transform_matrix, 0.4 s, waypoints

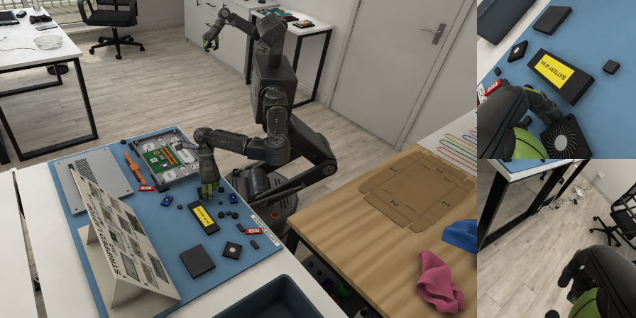R 303 -478 207, 0 0 -100, 76 64 0, 17, tips 17 24 107, 17 70 108, 7 43 74, -10 40 66, -21 39 59. L 332 500 23, 0 0 -100, 20 -98 0, 62, tips 15 -8 125, 24 -85 125, 7 -86 125, -10 -40 66, -21 -39 60. Base. Camera 333 1417 954, -10 -76 -64, -99 7 7
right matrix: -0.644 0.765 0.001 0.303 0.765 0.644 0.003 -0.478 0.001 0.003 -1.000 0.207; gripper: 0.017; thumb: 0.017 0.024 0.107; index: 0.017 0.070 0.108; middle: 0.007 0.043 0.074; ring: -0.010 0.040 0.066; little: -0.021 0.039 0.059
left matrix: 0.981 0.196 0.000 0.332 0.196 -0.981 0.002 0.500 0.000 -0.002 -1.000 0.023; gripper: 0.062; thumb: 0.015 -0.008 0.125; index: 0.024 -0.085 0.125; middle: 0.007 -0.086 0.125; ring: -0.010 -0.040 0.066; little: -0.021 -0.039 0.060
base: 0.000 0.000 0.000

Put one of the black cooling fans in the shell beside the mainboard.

right matrix: -0.639 0.769 0.001 0.303 0.769 0.639 0.002 -0.478 0.001 0.002 -1.000 0.207; gripper: 0.018; index: 0.018 0.069 0.108; middle: 0.007 0.043 0.073; ring: -0.010 0.040 0.065
left matrix: 0.982 0.191 -0.003 0.332 0.191 -0.982 -0.005 0.500 -0.004 0.004 -1.000 0.022; gripper: 0.039; thumb: 0.015 -0.013 0.124; index: 0.024 -0.080 0.126; middle: 0.007 -0.078 0.125; little: -0.021 -0.039 0.059
base: 0.001 0.000 0.000
